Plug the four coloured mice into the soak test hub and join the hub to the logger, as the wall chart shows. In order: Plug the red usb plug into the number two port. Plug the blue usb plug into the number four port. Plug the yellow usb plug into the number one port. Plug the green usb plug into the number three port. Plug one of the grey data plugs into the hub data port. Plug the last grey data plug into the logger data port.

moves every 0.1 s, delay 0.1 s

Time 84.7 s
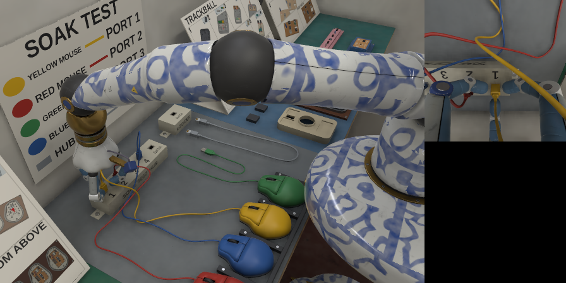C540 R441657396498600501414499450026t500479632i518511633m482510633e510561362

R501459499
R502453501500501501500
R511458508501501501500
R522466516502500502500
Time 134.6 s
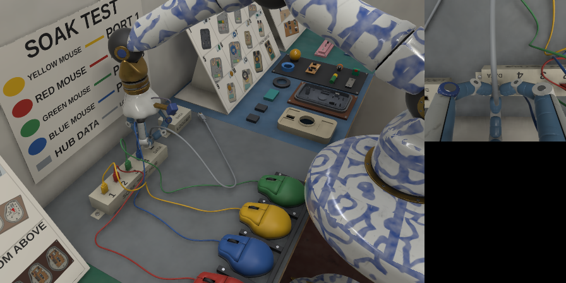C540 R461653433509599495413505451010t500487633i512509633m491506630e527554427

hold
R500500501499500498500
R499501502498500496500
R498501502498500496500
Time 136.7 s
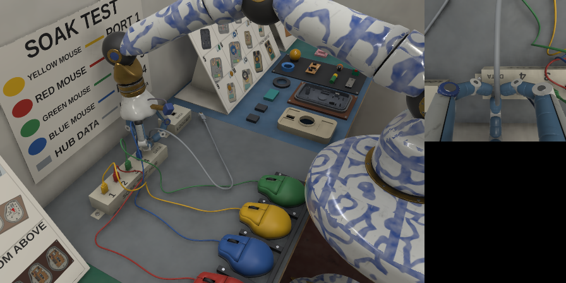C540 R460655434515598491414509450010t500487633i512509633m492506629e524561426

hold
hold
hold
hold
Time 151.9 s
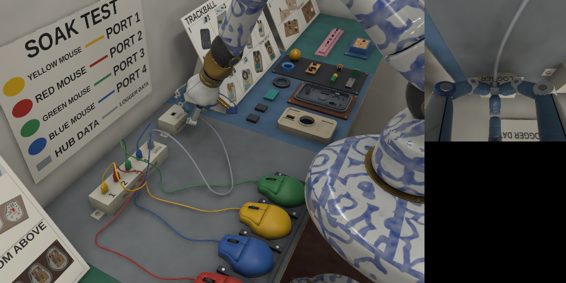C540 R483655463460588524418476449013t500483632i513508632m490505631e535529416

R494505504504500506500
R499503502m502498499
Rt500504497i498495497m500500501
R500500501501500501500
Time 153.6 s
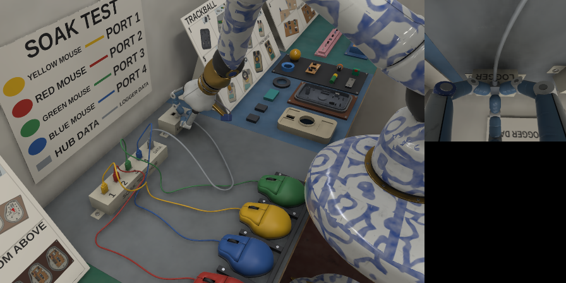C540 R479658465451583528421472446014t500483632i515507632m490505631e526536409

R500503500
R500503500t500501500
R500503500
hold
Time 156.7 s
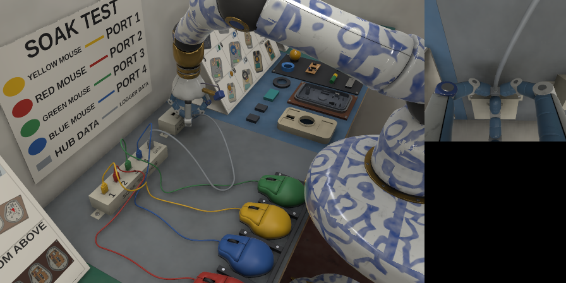C540 R484659462497600502413498450012t500485631i513507632m489506631e514552398

R498501502
R495502503
R494500504
R494497504
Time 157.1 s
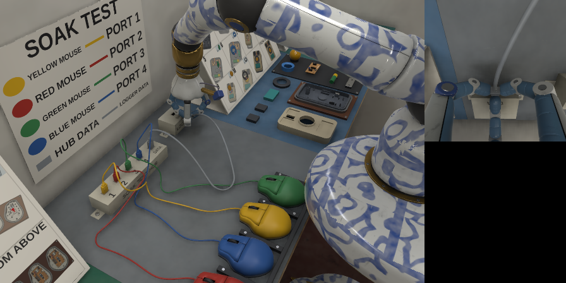C540 R483660463497600502413498450012t500485632i513507632m489506631e514553399

R494495504
R493496504t500504498m502499499
R493497503t500505497i493496496
R495498502t500506496i492495495m501499500
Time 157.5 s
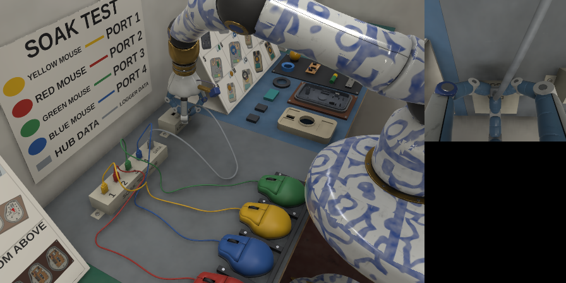C540 R481658464497600502413498450010t500485632i514507632m493504627e514554400

R498498500m502498498
R500496499
R501491499m503498497
R502487498
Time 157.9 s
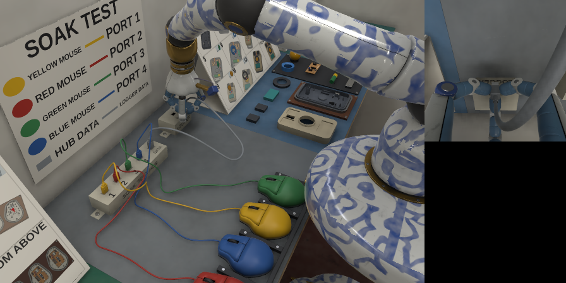C540 R480657465497600502413498450010t500485632i513508632m493504628e514554400

R502490499
Rt500504497i496496497m500500501
hold
hold
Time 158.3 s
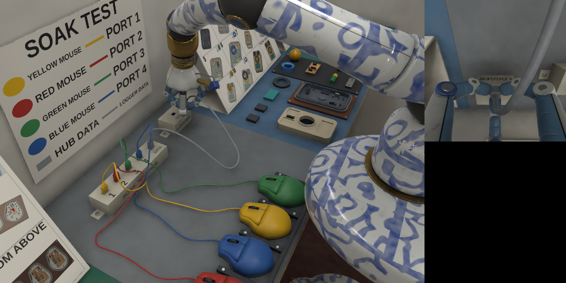C540 R481654464497600502413498450010t500485632i513508632m493504628e514551399

Rm501500499
hold
hold
hold
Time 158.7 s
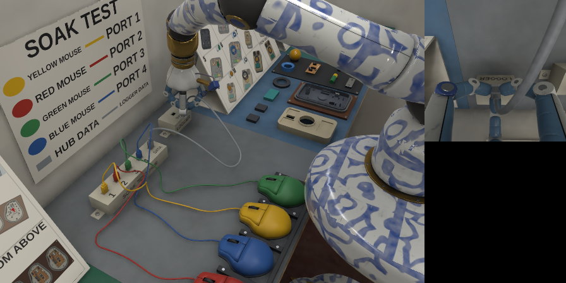C540 R481654464497600502413498450010t500485632i513508632m492505628e514551399

R494497502498500497500i495495497m503499498
R489496505496500494500t500505497i493495496m504498497
R485498509496501492500
R484501510496500492500
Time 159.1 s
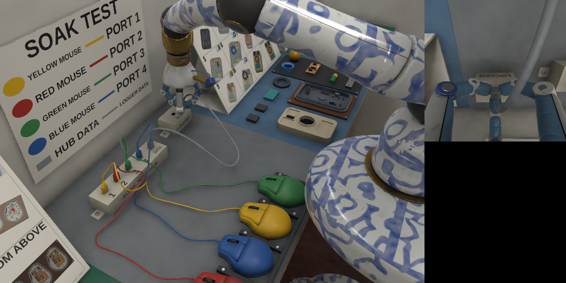C540 R478653466503600498413501450010t500485632i513508632m492505628e513558403

R487504507497500495500t500506496i493494494m505497496
R491506505t500507496i491493494m506497496
R496503502499500500500t500506497i493494495m505497497
Rm504498497
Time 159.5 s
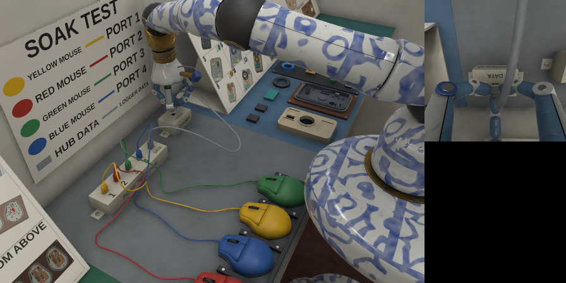C540 R474654469509599495413506451010t500485632i513508632m493504628e514565409

R500500500
hold
hold
hold
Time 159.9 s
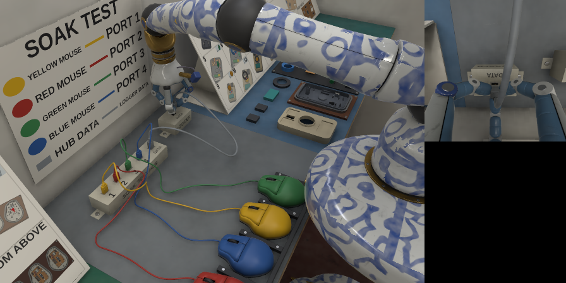C540 R473654469509599494413505450010t500485632i513508633m493504628e514566410

hold
hold
hold
hold
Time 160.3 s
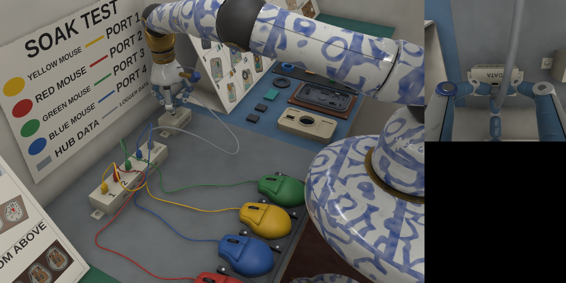C540 R473654469509599494413505450010t500485632i513508633m493504628e514566410

R500502501499500501500
R500505501498500502500
hold
hold
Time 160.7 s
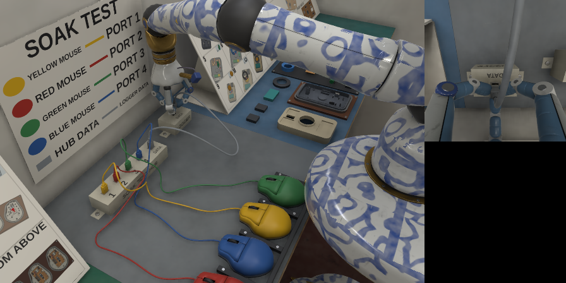C540 R473655469508599493413503450010t500485632i513508633m493504628e514566411

hold
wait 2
R500501500
R500502500
R500503501
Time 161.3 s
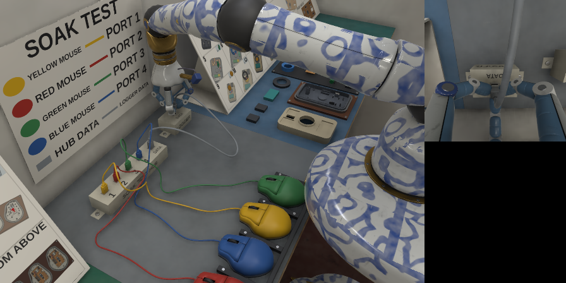C540 R473656469507599493413503450010t500485632i513508633m493504628e514567411

R500503501
R500503500
R499503500
R499504500t500507495i492494494m506497495
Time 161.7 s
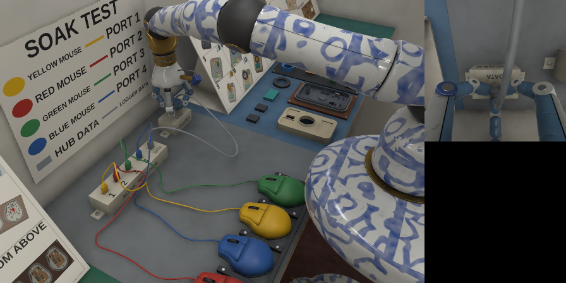C540 R473657469507599493413503450010t500485632i513508632m493504628e514568411

R499504501i490493493m507496495
R499505501t500509494i489493492m508496494
R500500500m507496495
Rm506497496
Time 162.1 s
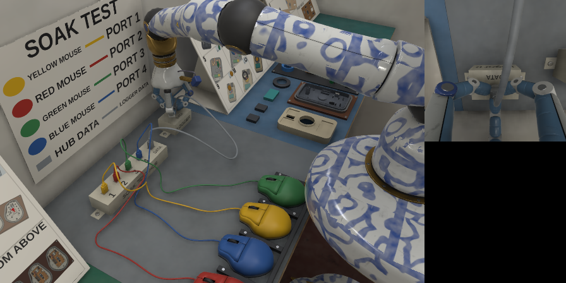C540 R473658469508599492413503450009t500485632i514507632m494504626e514568412

hold
hold
hold
hold
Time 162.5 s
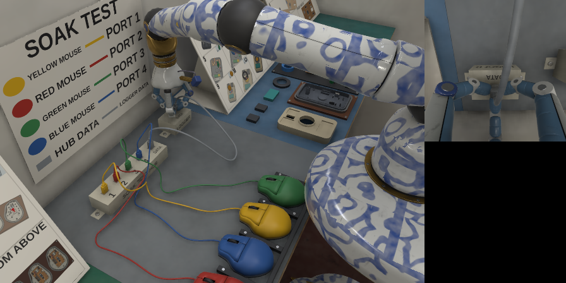C540 R473658469508599492413503450009t500485633i513507633m494504626e514568411

Rm505497497
Rt500507495i491495494m503498499
R499500501t500506496i493496495m502499500
R498501501
R497503502t500507495i492495494m503499499
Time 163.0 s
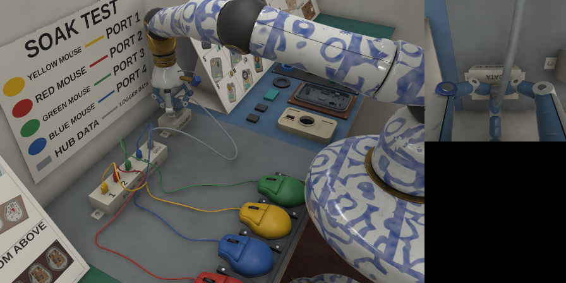C540 R473657469508599492413503450009t500485633i514507633m494504626e514568412

R497504502t500508494i490494493m504498498
R498506501t500509494i488493492m505497497
R498507501t500510493i487493491m506496496
R498506501
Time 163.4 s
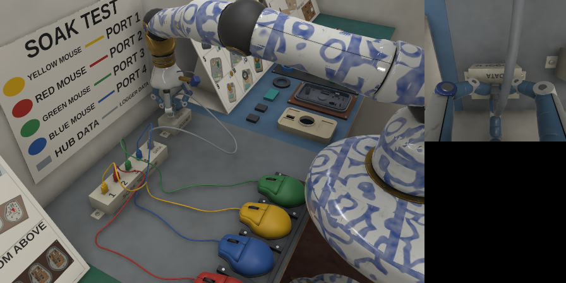C540 R472658469508599492413503450010t500485632i514507632m494504627e514570412

hold
R499500500
Rm504497498
hold
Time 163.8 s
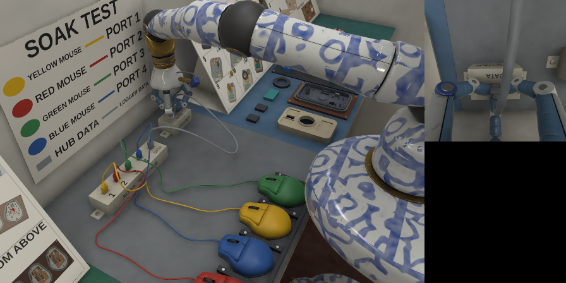C540 R472659470508599492413503450010t500485632i515507633m495504627e514570413

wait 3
Rt500506496i491495494m503498498
Rt500502499i498499499m501500500
Rt500499500i501500500m499500500
Rt500498500i501501500m499501500
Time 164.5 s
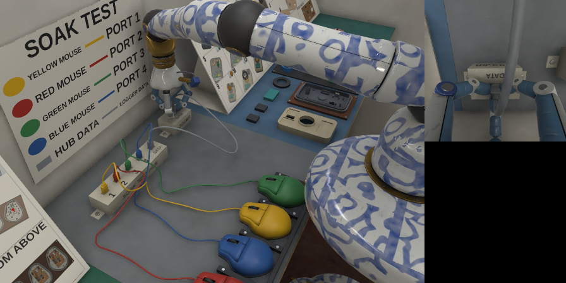C540 R472659470507599492413503450010t500484633i515507633m495504627e514570413

Rt500497500i502501500m498501500
Rt500497500i503502500m497502500
Rt500497500i503502500m496502501
Ri501501500m493504503
Rm493504504
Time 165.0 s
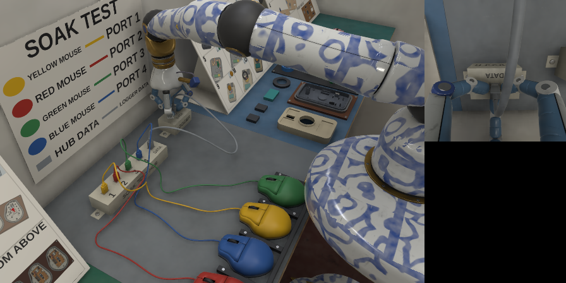C540 R472659469507599492413503450018t500480633i518509633m491505627e514570412

Rm493504504
hold
Rm497501502
R500499500501500501500
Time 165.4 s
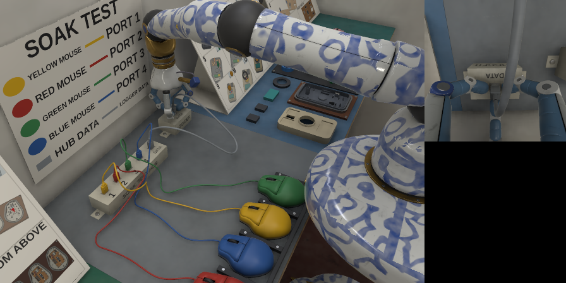C540 R472659469507599492413503450023t500480633i517509633m484509631e514570412

R501497500503500503500
R503495499504500505500
R503494498504500506500
R504495497505500506500
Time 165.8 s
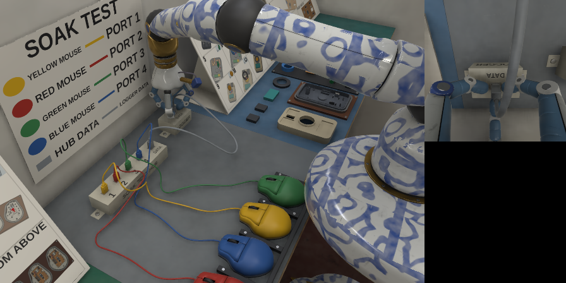C540 R472658470503600496413501450024t500480633i517509633m483509632e514566409

R504495498505500505500
R504496498504500504500
R502498499
R500499500501500501500
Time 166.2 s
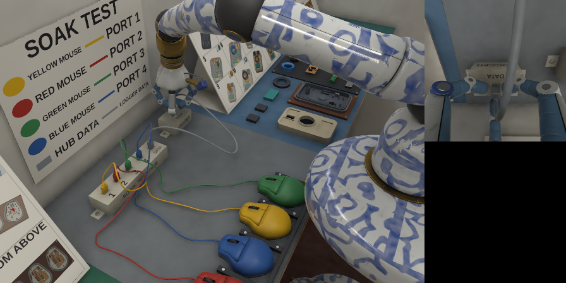C540 R474656469495600502413497450024t500480633i517509633m483509632e513558403

hold
hold
Rt500504500i496498500m503499501
R499501499t500505500i495498500m504498501
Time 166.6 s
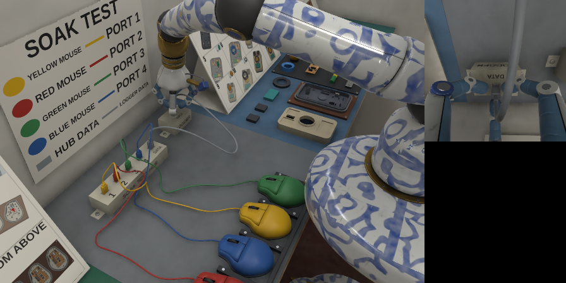C540 R474656469494600503413497450024t500480633i517509633m483509632e513557403

Rt500505500i495498500m504498500
Rt500504500i495497500m505497500
Rt500504500i495497500m505497500
Rt500500499i498499498m501499499
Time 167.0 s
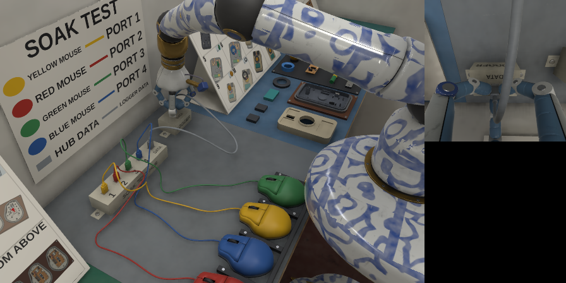C540 R473656468494600503413497450012t500485633i512507634m488507634e513557402

Rt500506495i490494492m509495492
Rt500512490i483490484m517491484
Rt500514490i481489483m519489483
R500500501499500498500
R499500501498500497500
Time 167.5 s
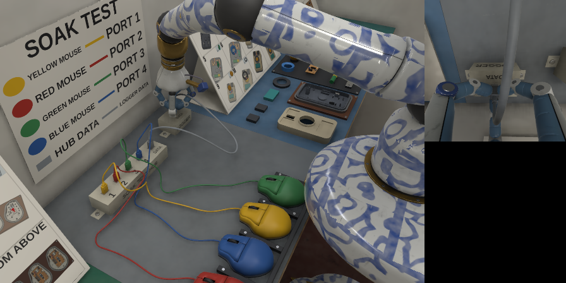C540 R473657468495600503413497450010t500486631i511506632m489506632e513558403

R499501501498500496500t500512492i483490486m516491487
R500502500499500497500t500513491i482490484m518490485
R500505500t500514490i480489482m519489483
R500507500t500515489i479488481m520488482
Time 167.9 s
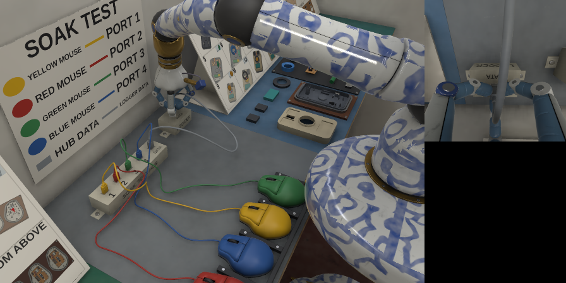C540 R473656469499600501413500450010t500486631i511506632m489506631e513561404

R500509501
R500511501
R500512500i479488481
R500511500m521488481
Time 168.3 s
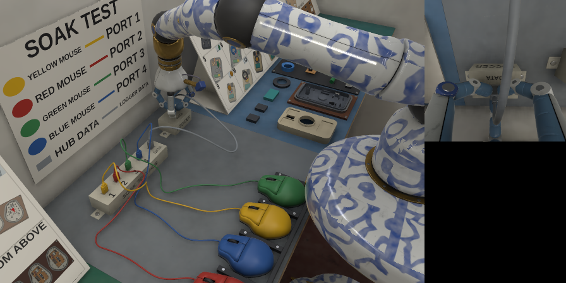C540 R473658469499600501413500450010t500486631i511506632m489506631e513562405

R500513500499500499500t500516488i478488480m521488480
R500514500i478487479m522488480
Rt500517487i477487478m523487479
Rt500517488
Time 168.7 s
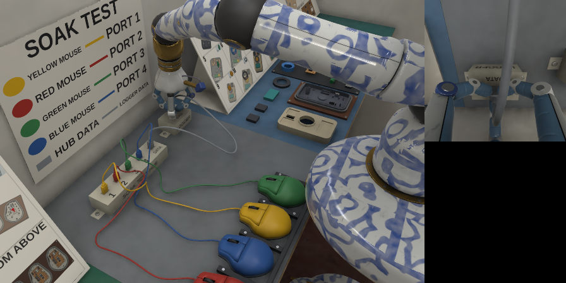C540 R473658469500600501413500450011t500486630i511506631m488506630e513563405

R500513500
Ri477487479
R500512500
R500509500
R500505500
R500502500
R500499500
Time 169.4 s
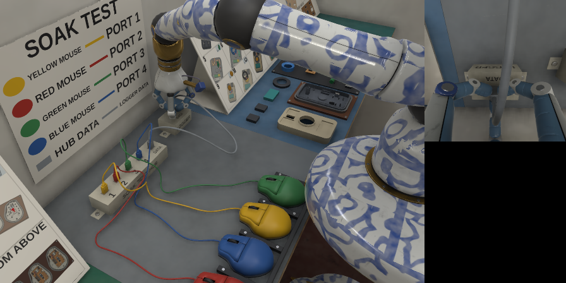C540 R473658469500600500413500450010t500486631i511506631m489506631e513562405

R500497500
R500496500t500516489i479488481m521489482
Rt500512491i483490485m517491486
Rt500511492i484491486m515492487
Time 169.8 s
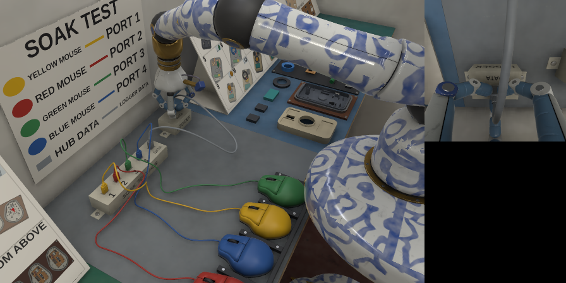C540 R473658469500600500413500450010t500486632i511506632m489506632e513562405

Rt500510493i485491487m515492488
Rm514492488
Ri486492488
hold
R500497500t500509493m513492489
R500496500
hold
Rt500511492i484491486m515492487
Rt500512491i483490484m517491485
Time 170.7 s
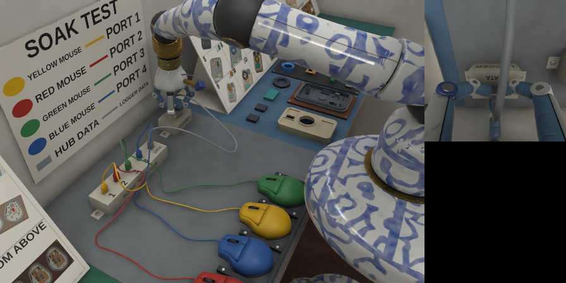C540 R473658469500600500413500450010t500486632i511506632m489506632e513562405

Rt500514490i481489482m518490483
Rt500507495i490494492m510494492
Rt500499500i499500500m500499500
Ri501500500m499500500
Rt500498500i501501500m499501500
Rt500498499i502501499m498501499
Rt500498499i502501499m498502499
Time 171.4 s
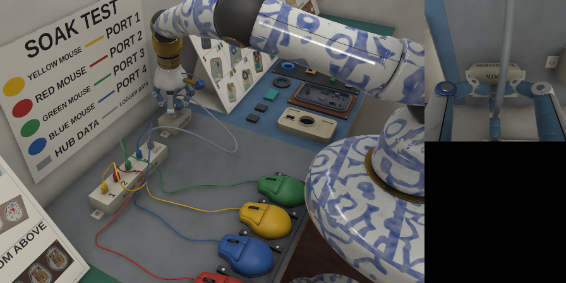C540 R473657469500600500413500450014t500484632i512507633m487507633e513561405

Rt500495500i506504500m495503500
Ri505503500
Rt500497501
Rm498501500
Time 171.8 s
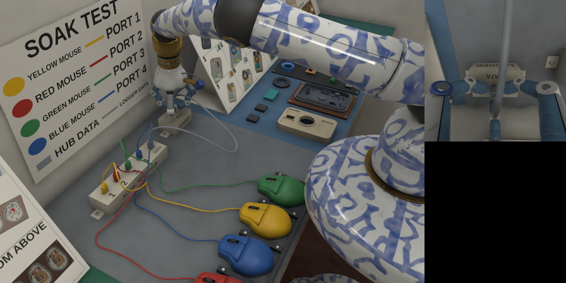C540 R473657469500600500413500450024t500479632i517510632m483509632e513561405

Rm499501500
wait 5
R500501500
hold
hold
hold
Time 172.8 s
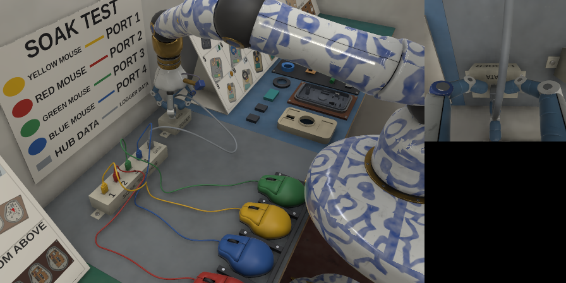C540 R473657469500600500413500450026t500479633i518510632m482510633e513562405

R501487499t500495500i505503500m495503500
R502472499t500493500i506504500m494504500
R503459499t500494500m495503500
R502452499
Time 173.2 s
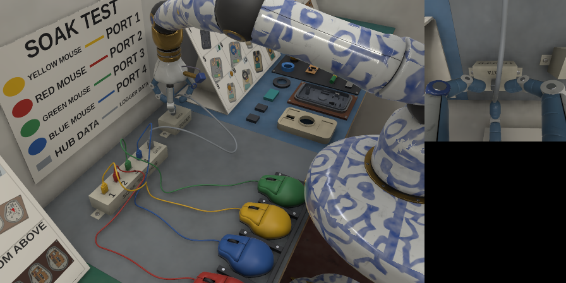C540 R474650468500600500413500450036t500474633i522513632m478513633e513558404

R502448498
R504448497500501500500
R509450494500501502500
R514453488501500503500e516461480
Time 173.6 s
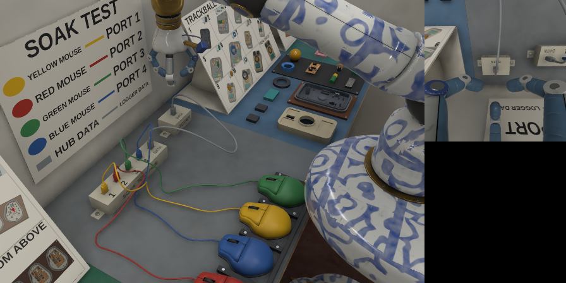C540 R475628468499600501413500451040t500472633i524514632m476514633e516547400

R522459481503500505500e521454471
R527466476504500506500e526453465
R526474477503500505500
R520482482502500504500
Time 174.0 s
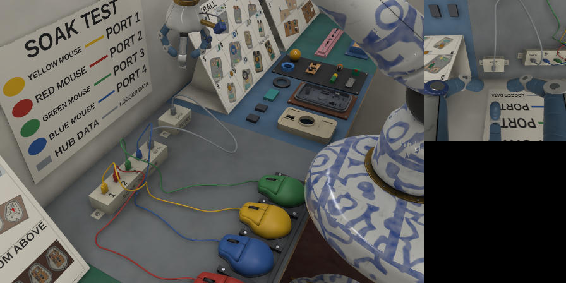C540 R484611459490599506413494450040t500472633i524514633m476514633e525528388

R511491490
hold
hold
hold
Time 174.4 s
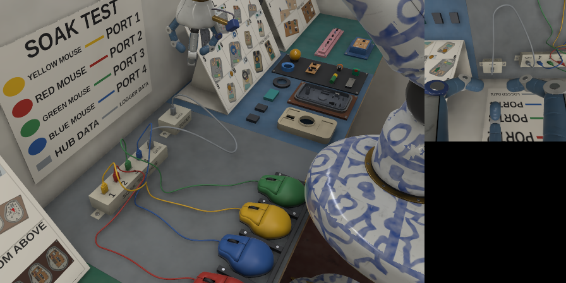C540 R488608456488599507413493450040t500472633i524514633m476514633e532520382

hold
hold
hold
hold
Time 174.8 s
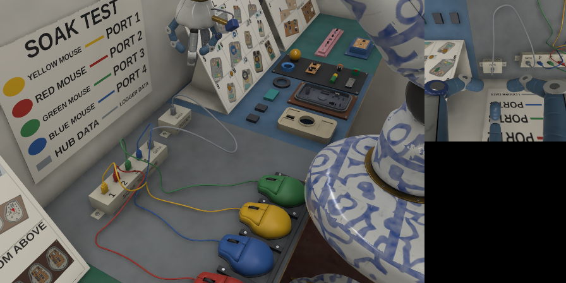C540 R487608456488599507413493450040t500472633i524514633m476514633e531521382

hold
hold
hold
hold
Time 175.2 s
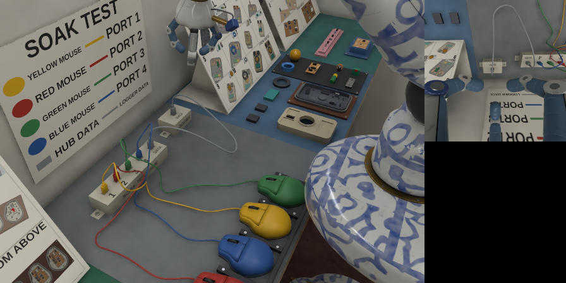C540 R487608456488599507413493450040t500472633i524514633m476514633e531521382

done
